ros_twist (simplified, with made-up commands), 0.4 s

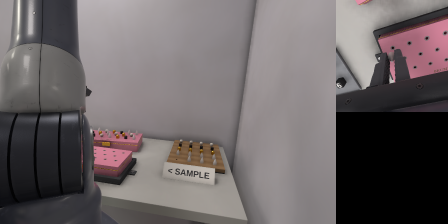R 290 363 956, 0 0 -100, 40 -92 0, 11. Base. Camera -51 -260 1174, 83 52 -19, 54 -84 6

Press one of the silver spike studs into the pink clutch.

twist: {linear: {x: -0.001, y: -0.002, z: -0.025}, angular: {x: 0.00, y: 0.00, z: 0.00}}
gripper: {position: 0.000}
cmd_vel: {linear: {x: 0.000, y: 0.000}, angular: {z: 0.000}}
